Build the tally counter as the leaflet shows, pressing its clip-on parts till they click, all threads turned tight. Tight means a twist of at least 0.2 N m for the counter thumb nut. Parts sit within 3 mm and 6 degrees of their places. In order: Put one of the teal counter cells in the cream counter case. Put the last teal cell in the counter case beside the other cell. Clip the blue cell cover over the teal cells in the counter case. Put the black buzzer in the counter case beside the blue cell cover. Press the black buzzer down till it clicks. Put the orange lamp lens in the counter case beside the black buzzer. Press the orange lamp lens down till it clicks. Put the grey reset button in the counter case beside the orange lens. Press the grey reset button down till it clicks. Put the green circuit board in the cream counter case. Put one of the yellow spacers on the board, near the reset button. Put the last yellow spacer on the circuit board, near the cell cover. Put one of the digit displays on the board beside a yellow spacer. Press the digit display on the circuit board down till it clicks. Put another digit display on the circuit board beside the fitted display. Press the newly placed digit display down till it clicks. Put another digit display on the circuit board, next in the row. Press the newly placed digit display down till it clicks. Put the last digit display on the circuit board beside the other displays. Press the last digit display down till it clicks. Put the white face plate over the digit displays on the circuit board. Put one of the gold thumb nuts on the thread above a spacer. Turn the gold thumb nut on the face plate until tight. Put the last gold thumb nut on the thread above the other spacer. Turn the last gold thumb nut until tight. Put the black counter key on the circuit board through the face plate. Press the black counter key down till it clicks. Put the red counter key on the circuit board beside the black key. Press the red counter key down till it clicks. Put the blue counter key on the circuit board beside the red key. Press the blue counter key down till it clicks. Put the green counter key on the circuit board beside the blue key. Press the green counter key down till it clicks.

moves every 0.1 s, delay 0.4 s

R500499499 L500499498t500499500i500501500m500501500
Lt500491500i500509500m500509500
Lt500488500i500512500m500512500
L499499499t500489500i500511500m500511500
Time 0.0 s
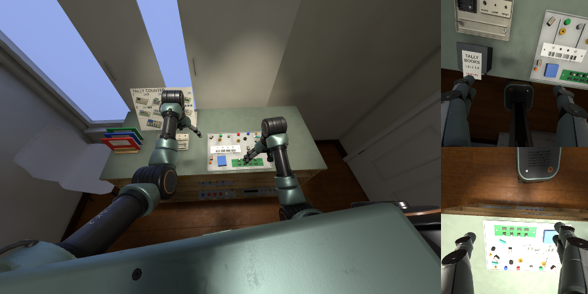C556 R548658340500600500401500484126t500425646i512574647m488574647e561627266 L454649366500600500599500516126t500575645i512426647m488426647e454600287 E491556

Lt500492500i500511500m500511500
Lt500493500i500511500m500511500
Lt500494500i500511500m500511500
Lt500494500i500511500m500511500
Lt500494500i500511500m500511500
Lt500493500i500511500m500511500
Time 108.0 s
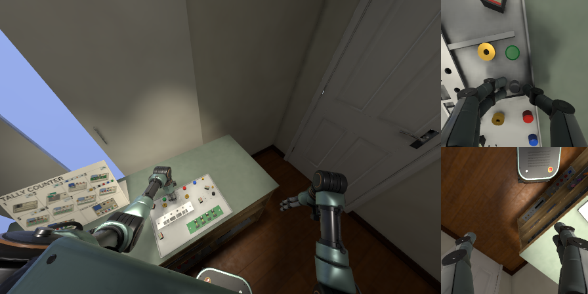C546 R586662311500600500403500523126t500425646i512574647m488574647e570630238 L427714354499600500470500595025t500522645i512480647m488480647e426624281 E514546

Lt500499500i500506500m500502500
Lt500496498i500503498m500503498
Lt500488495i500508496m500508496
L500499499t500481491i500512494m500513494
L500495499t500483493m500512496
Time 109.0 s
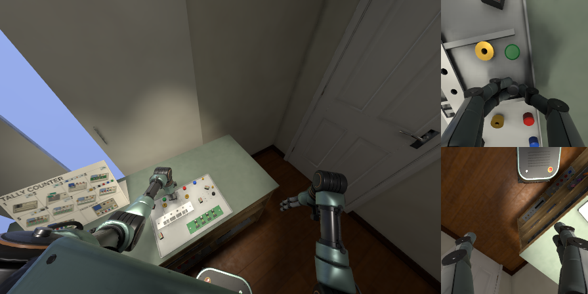C546 R586662311500600500403500523126t500425646i512574647m488574647e570630238 L427714354499600500470499595009t500514645i512488646m488486646e426624280 E514546

L500480499
L500488499
L501494499
hold
hold
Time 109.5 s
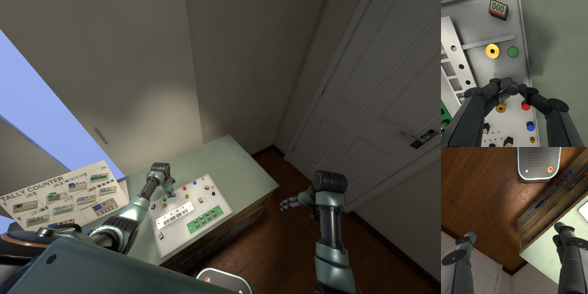C546 R586662311500600500403500523126t500425646i512574647m488574647e570630238 L426703354499600501470499595009t500514645i512489646m488486646e422624276 E514546

hold
hold
L493500496500499499500
L484501490500497499500
L470502482500495500500
L459503475499493499500
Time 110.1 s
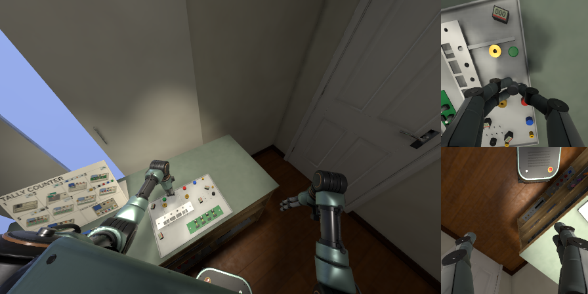C546 R586662311500600500403500523126t500425646i512574647m488574647e570630238 L427701354499600500470499595009t500514645i512489646m488486646e421624276 E514546

L452504472499492499500
L448505470499491499500
L449505470499491499500
L450504470499491499500
L449504470499492499500
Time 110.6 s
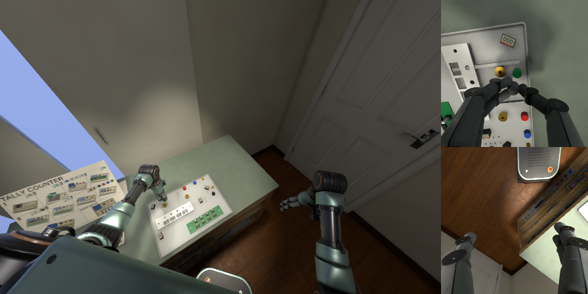C546 R586662311500600500403500523126t500425646i512574647m488574647e570630238 L411703345501600499461501592009t500514645i512489646m488486646e408622268 E514546

L449504470500492500500
L448504470500492500500
L450504470499491499500
L455503473499491499500
L461503476500492499500
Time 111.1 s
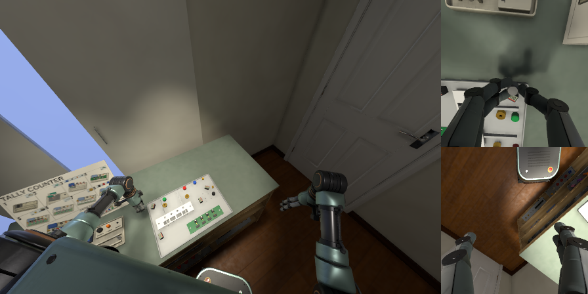C546 R586662311500600500403500523126t500425646i512574647m488574647e570630238 L387705331502600498449503586009t500514645i512489646m488486646e394614261 E514546

L470502481500493500500
L476501485500494500500
L486500491500496500500
L491500494
hold
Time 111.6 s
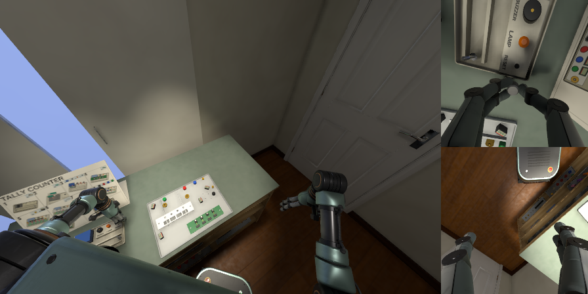C546 R586662311500600500403500523126t500425646i512574647m488574647e571630238 L363708317504600498435504576009t500514645i512489646m488486646e383604256 E514546

L500499498
hold
hold
hold
L502500498
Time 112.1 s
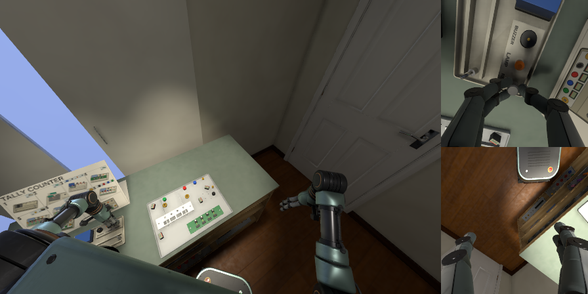C546 R586662311500600500403500523126t500425646i512574647m488574647e571630238 L358708315504600498433505574009t500514645i512489646m488486646e382603257 E514546

L502501498499500500500
L502502498
L501502499
L501503499
L501504499
L501505499
L501505499
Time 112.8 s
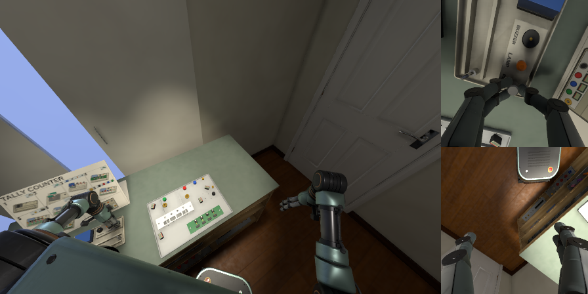C546 R586662311500600500403500523126t500425646i512574647m488574647e570630238 L359710314505600497433506574009t500514645i512489646m488486646e383605257 E514546

Lt500484493i500513494m500515494
L501502498i500514494
hold
hold
hold
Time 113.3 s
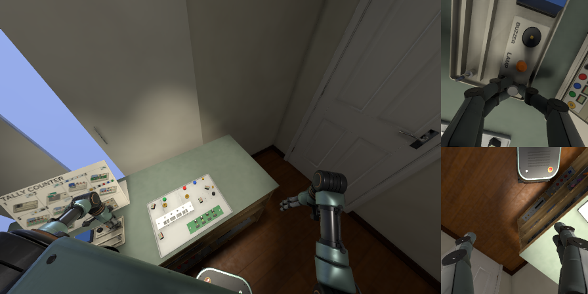C546 R586662312500600500403500523126t500425646i512574647m488574647e570630238 L358712315504600497433505574009t500513645i512489646m488486646e384606259 E514546

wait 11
L501500499t500486494i500512495m500514495
L501499499t500494498i500505498m500506498
L501499499t500501500i500499500m500499500
Lt500502500i500498500m500498500
Lt500503500i500497500m500497500
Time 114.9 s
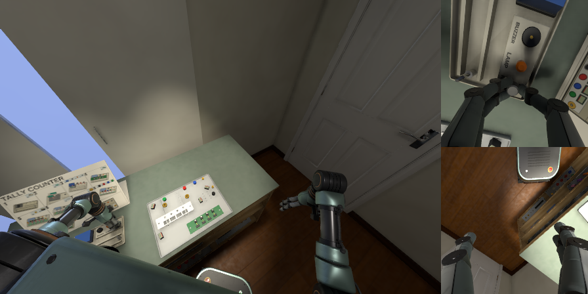C546 R586662312500600500403500523126t500425646i512574647m488574647e570630239 L358712315504600497433505574009t500513645i512489646m488486646e384606259 E514546

Lt500503500i500497500m500496500
L501498499t500505500i500493500m500496500
L500496499t500506500
L500492499t500505501i500496500m500499500
L501489498t500501501i500499500
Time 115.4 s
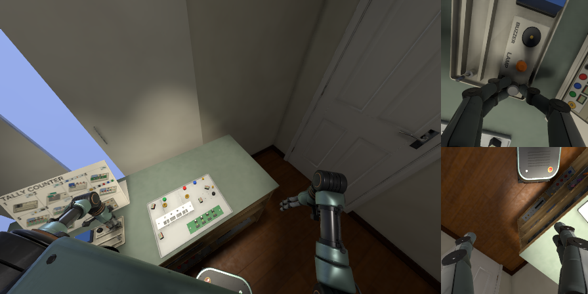C546 R586662311500600500403500523126t500425646i512574647m488574647e570630238 L359711314504600497433505574015t500517645i512485647m488483647e384606258 E514546

L503487495501500501500
L506489493
L509493490501500502500
L511496490
L509500491
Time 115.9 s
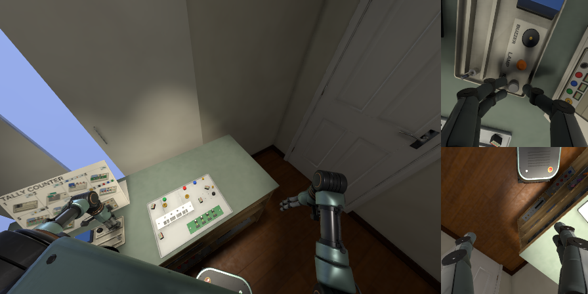C546 R586662311500600500403500523126t500425646i512574647m488574647e570630238 L359708314504600497433505574024t500522646i512480647m488480647e381603255 E514546

L505502495501500501500
L502505497
L501507499
L501511499
L501515498
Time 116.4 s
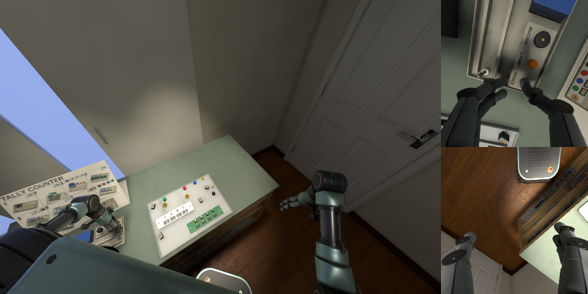C546 R586662311500600500403500523126t500425646i512574647m488574647e570630238 L363707310501600498433502574024t500521646i512480647m488480647e378600250 E514546

L502517497
L502519496t500504502
L503519496t500506504
L504518495497499497500t500508505
Lt500509506
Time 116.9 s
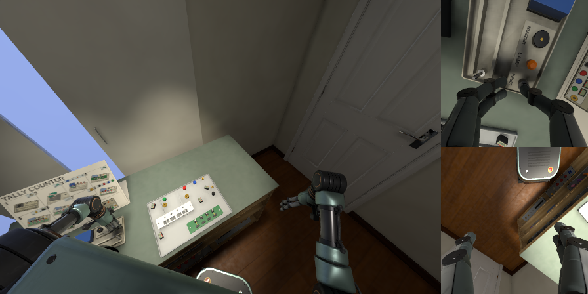C546 R586662312500600500403500523126t500425646i512574647m488574647e569630239 L361708312499600501433499574020t500517643i512480647m488480647e379602252 E514546

Lt500511507
L504516494t500512507
L504512494t500513508
L504506495t500513507
L503502496t500512506
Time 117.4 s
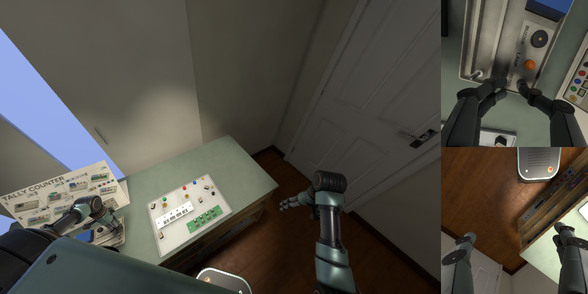C546 R586662312499600500403499523126t500425646i512574647m488574647e569630240 L360709313498600501433498574018t500516642i512480647m488480647e379603253 E514546

L501500497t500511505
L501498498
L500495499t500508502
L499490500
L500486499t500498498
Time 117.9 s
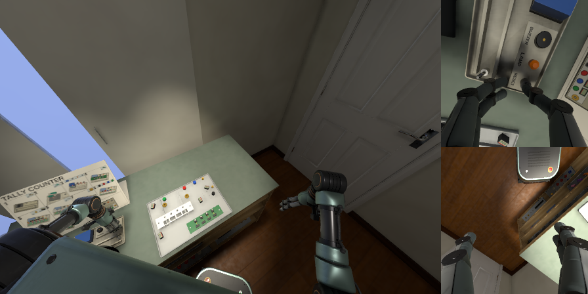C546 R586662312500600500403500523126t500425646i512574647m488574647e570630239 L362707311500600500432500574025t500522647i512480647m488480647e378600250 E514546

L501486498t500493497
L502489498t500492497
L501493499
hold
Lt500499499
